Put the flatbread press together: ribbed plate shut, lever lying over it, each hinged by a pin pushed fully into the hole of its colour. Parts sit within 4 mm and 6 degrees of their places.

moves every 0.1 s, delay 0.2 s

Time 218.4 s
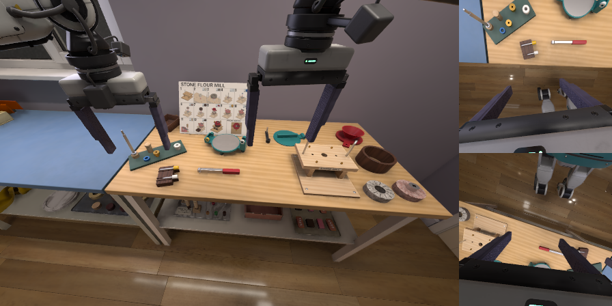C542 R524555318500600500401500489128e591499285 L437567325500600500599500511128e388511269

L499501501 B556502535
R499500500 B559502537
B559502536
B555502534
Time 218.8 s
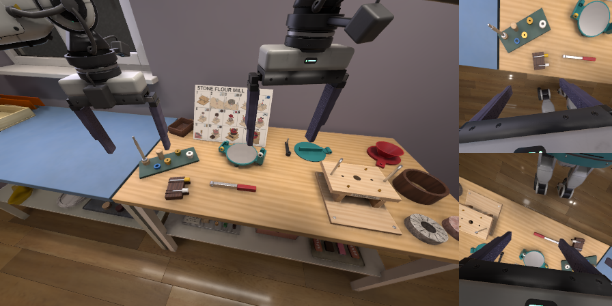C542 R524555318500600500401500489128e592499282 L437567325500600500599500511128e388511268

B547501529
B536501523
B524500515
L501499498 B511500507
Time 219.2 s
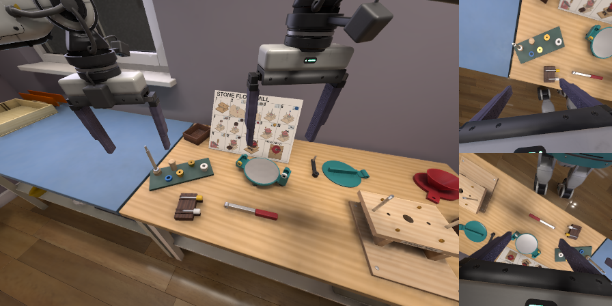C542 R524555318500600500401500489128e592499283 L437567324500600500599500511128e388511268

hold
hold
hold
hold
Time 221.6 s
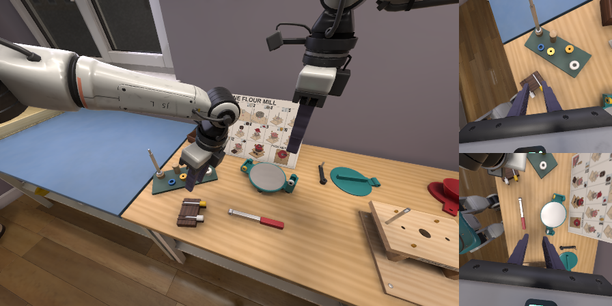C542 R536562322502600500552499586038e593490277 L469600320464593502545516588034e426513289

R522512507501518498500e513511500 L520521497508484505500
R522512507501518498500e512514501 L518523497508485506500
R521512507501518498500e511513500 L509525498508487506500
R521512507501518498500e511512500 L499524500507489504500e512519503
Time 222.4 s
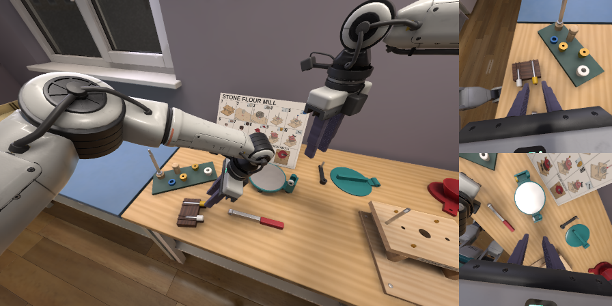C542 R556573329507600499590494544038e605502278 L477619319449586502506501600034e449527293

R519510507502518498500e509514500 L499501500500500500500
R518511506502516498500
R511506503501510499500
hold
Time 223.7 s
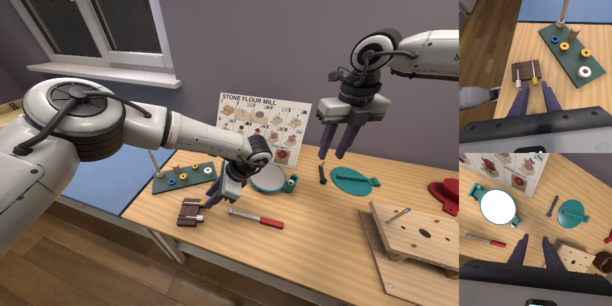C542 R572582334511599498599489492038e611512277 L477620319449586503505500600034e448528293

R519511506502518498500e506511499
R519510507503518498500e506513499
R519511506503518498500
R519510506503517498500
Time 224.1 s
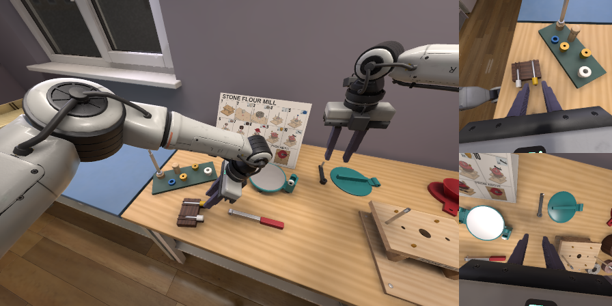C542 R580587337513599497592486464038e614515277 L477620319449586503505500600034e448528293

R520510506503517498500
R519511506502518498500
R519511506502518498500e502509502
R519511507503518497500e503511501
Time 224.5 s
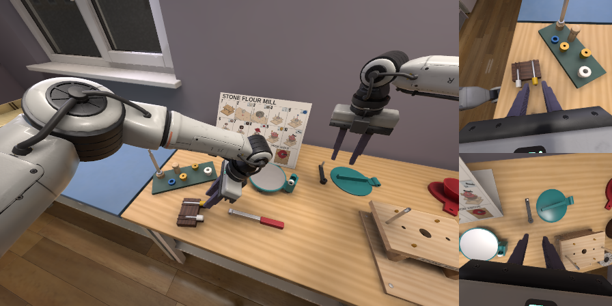C542 R589591340515599498579486440038e615518276 L477620319449586503505500600034e448528293

R520512506503518497500e503508499
R521511506503517498500
R521511507504517498500
R521512507504518498500
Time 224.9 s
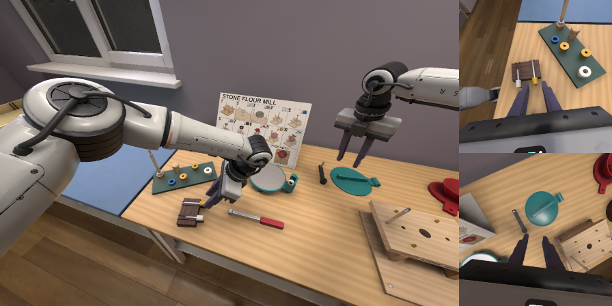C542 R598597342518598497558487420038e616522277 L477620319449586503505500600034e448528293

R521512507503518498500
R522512507504518497500
R522512508504517497500
R523514507504517498500e500510503
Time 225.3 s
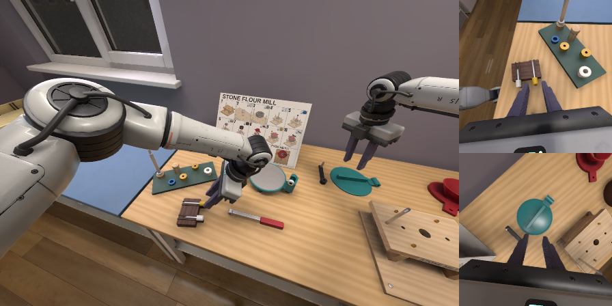C542 R607602346520598496533490406038e616525277 L477620319449586503505500600034e448528293

R523516507504517498500e500512503
R523517506504517497500
R519519505504516497500
R514521503504514498500
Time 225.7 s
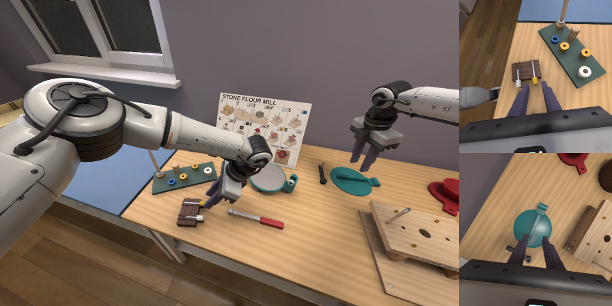C542 R617609349522597496506494400038e616529279 L477620319449586503505500600034e448528293

R508518501503509499500
R504512500501504500500
R502506500
R500503500500500500500
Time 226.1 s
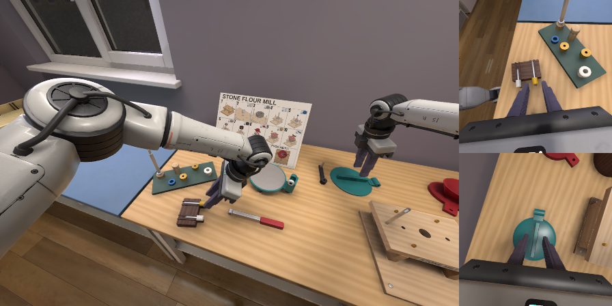C542 R624617350524597496486500401038e615532280 L477620319449586503505500600034e448528293

hold
hold
hold
R502508499 L497505500
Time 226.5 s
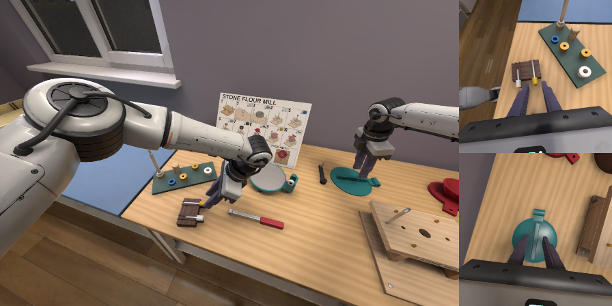C542 R624619350524597496484500401038e615533281 L477620319449586503505500600034e448528293

R504516498 L493511500
R505521498 L491514501
R505520499501500499462 L492513501500500500466
R504515499 L495510500
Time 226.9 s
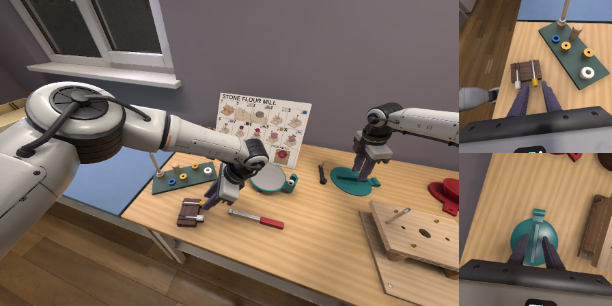C542 R625624350524597496485500401038e615535281 L475623319449586503505500600034e447529293

R502508499500500500500 L497505500
L498502500
hold
hold
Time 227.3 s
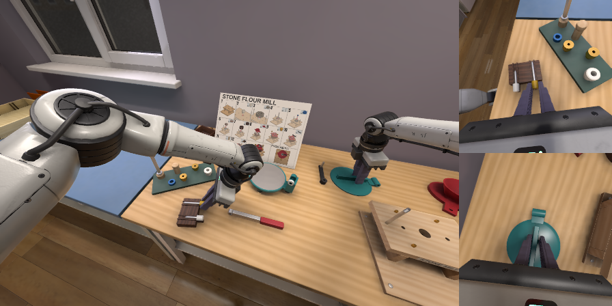C542 R627629349525597496484500401013e615537281 L472627319449586503505500600016e446532294

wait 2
R500493501500499500500
R499485501500497501500
R496476501499493502500
R493470500498488502500
R489467501498485503500
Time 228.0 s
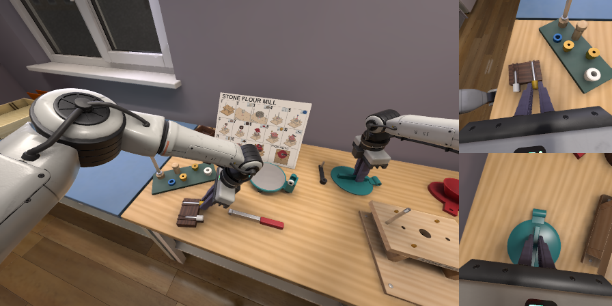C542 R627627349524597497487500401013e615536281 L472627319448586502505500600015e446532294

R486467501497484503500
R484469501497483503500
R483471501498482504500e501488497 L500499500500501499500
R484473500498483504500e501489496 L501494500500503499500
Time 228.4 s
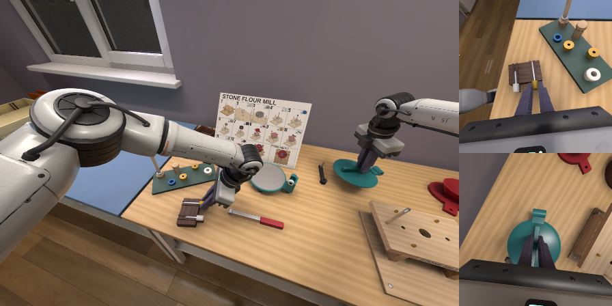C542 R622613349521598498508496400013e617532278 L472627319449586503505500600015e446532294

R483474500498483503500e500491498 L501489501499505498500
R481476501498483503500e499493499 L501488501497509495500
R479479501499483503500e499494500 L502489501495512493500
R478481501499482503500e498493501 L504490502495514493500
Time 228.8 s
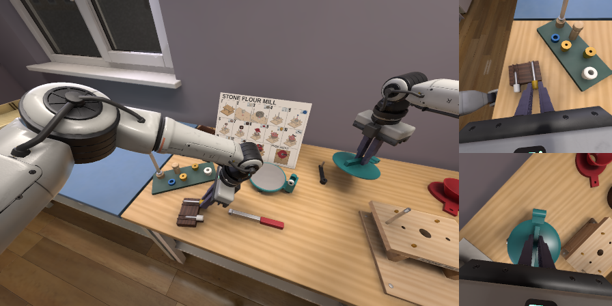C542 R615602350516599500535494407013e618527276 L473624319450587504510500600015e444529294

R477483501499482503500 L505491503496516493500
R476486501499483503500 L506492504496516493500
R476488501499483503500 L506494504496516493500
R475489501500483503500 L507495505497517493500
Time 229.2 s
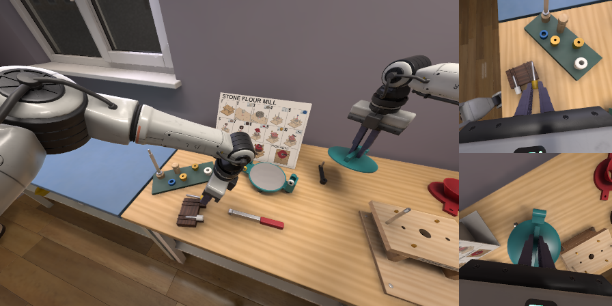C542 R605594350511599502560494420013e617525276 L474620320462592508531505595015e436525293

R474491500500483502500 L508496506498517493500
R474492500500482502500 L509496506499516493500
R474494501500482503500 L508497506499516493500
R474496501500483503500 L508498506500517493500
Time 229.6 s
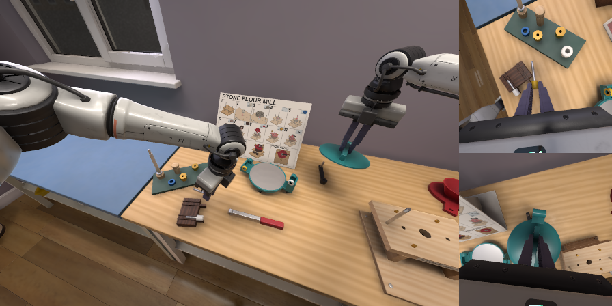C542 R594590350507600504579497439013e616523277 L478617322474596512555504583015e429523293

R474496501500483502500 L509499506500517494500
R474497501500482502500 L509499506501517494500
R474498501501482503500e494496506 L509500506501517494500
R474498500501483503500 L508500505502517494500
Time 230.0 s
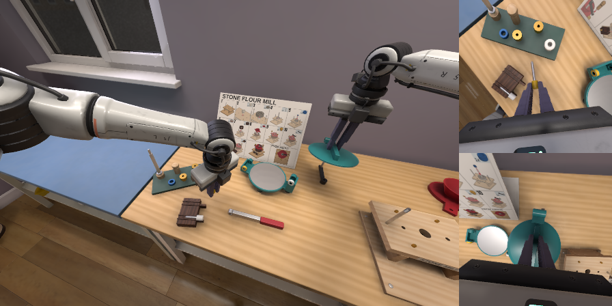C542 R583588351502600505593500464013e614523280 L482616325488598516575498566015e423524292

R474498500502483502500 L508500505502517494500
R474500501502483502500 L508499506503517495500
R474500501501482502500 L508499506503517495500
R473500501502482502500 L509500506504517495500e489501497
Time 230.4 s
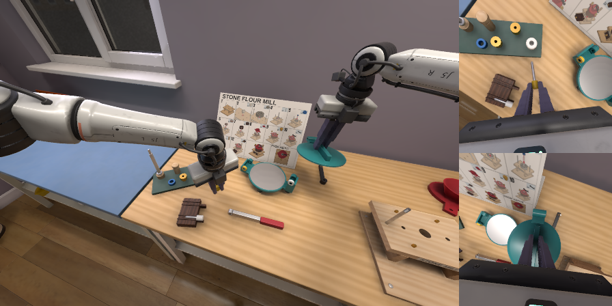C542 R571588351497600507599503490013e611522282 L485616328502598520589489544015e417526291

R473501500502483501500 L509500506504517495500
R473502500502483501500 L509500505505516495500
R473503501503483502500 L508500506505516495500
R473505501503482502500 L509500506506517495500
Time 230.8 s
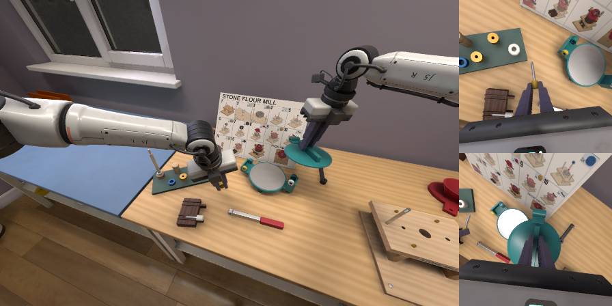C542 R559589351493599508598505518013e608523285 L489616331515596523596481518015e413527290

R473507501503482501500 L509501506507516495500
R473509500503483501500 L509502506507516495500
R474512500503483501500 L508503506507516495500
R476515501503483501500e491505508 L508504506508515496500
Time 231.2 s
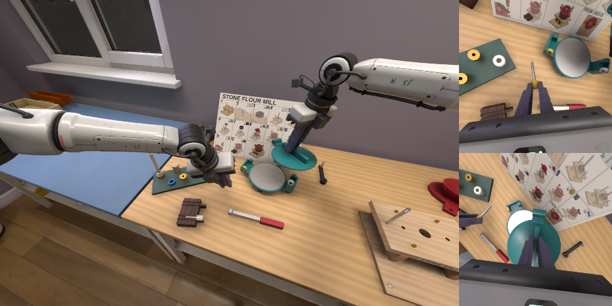C542 R547592352488599510589506545013e605524289 L493617333529592526596473491015e408531289

R477519501504483501500e491506508 L507505506509515496500
R478522501504483501500e493510507 L506506505509515496500
R479523500504484501500e493511507 L506507505509513496500
R485522500504486501500e495510505 L504507505506509497500
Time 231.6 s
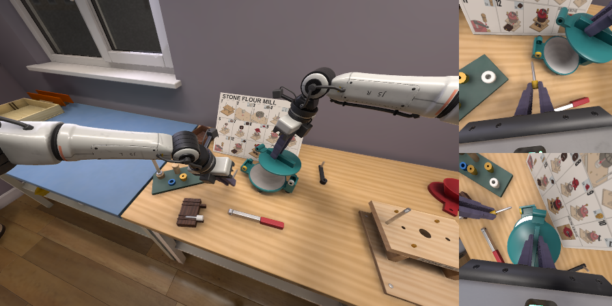C542 R536600352484598512574504567013e601527292 L497618336541586529588470464015e404536287

R492521499503488501500e499510502 L503506504503505498500
R498516500502493500500 L502504502502503499500
R500511500500497500500
R500504500500499500500 L500500500
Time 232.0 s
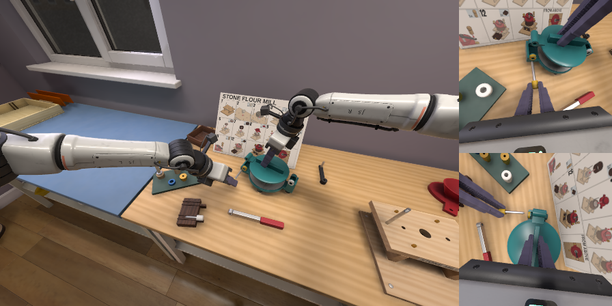C542 R529611352479597513557501582013e599532295 L499622338550582530581470449015e403540287

R500501499
hold
R501498500
hold
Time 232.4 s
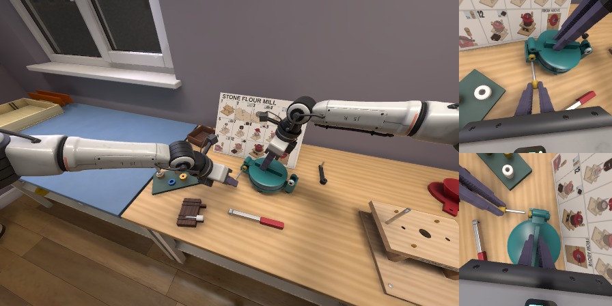C542 R529615352479597513555500584013e598534295 L499622339550581530580470448015e403540287

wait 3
R500498499
hold
L500499499
hold
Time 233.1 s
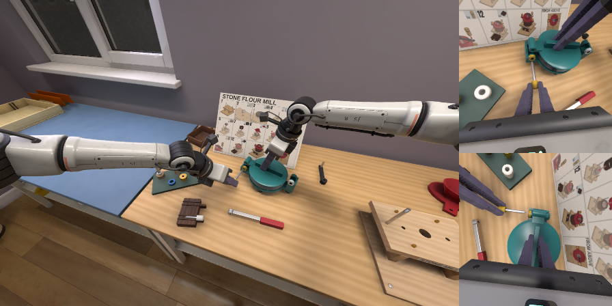C542 R529615352479597513555500584013e598534295 L499622339550581530580470448015e403540287

hold
L500500500
hold
R500500499
R501503499
R501508499
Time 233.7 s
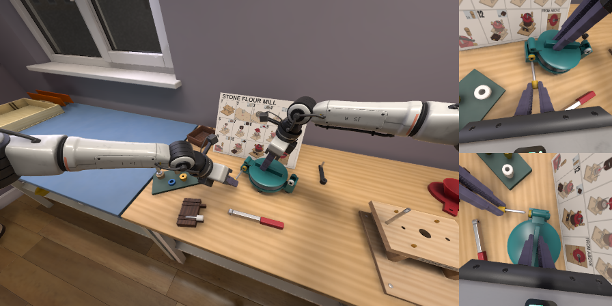C542 R529615352479597513555500584013e598534295 L499622339550581530580470448015e403540287

R500509500
R500509500
R500506499
R500503499
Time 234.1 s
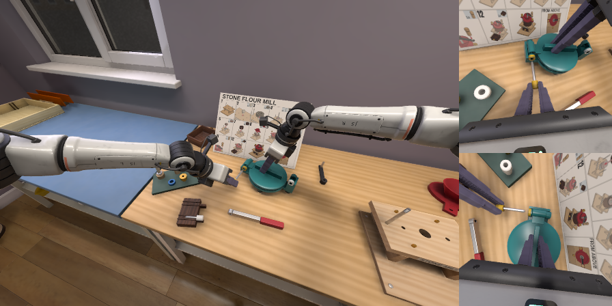C542 R529619352479597513555500584013e598535295 L499622339550581530580470448015e403540287

hold
hold
L502500502500501501500
R500499500 L504500505
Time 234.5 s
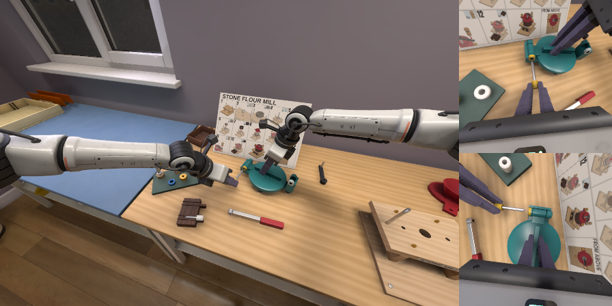C542 R529621352479597513555500584013e598537295 L499622339550581530580470448015e403540287

R500502500 L505500507
R500506499 L505500507
R500512498 L506500508
R499517497 L506500510
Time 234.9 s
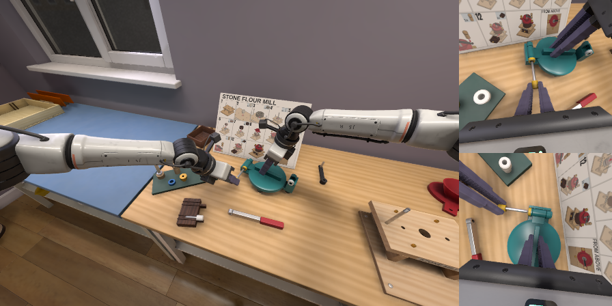C542 R529621353479597514555500584013e598537296 L501622341550582529580471447015e405541288

R498519497 L507500511
R498519496 L508500511
L506500509
hold
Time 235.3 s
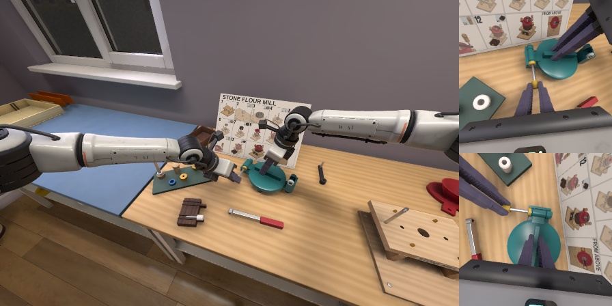C542 R529621353479597514555500584013e598537297 L503622344549582529580471447015e408542290

hold
L507500511
L512500518
L514500521
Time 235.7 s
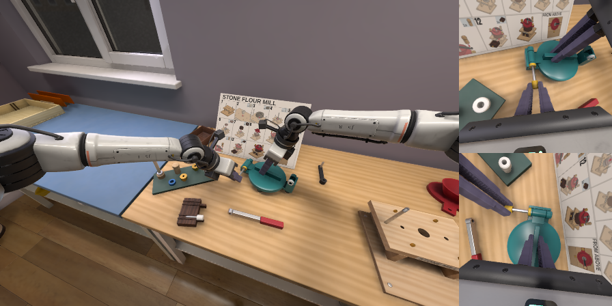C542 R529621353479597514555500584013e598537297 L504622345549582529580471447015e409542291

L514500521
L513500519
L510500515
L507500510
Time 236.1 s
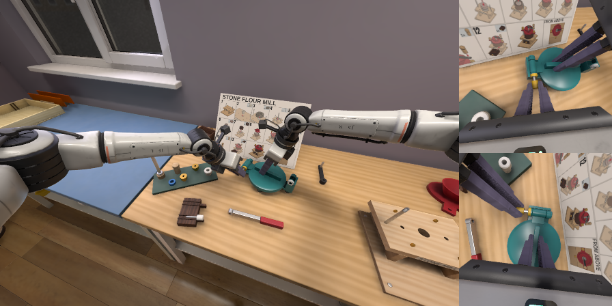C542 R529621353479597514555499584013e598537297 L508622352549582529580471447015e415544292

R498517496 L504500507501500499519
R499509498 L503500504
R500500499 L501500502
R500498500 L501500501
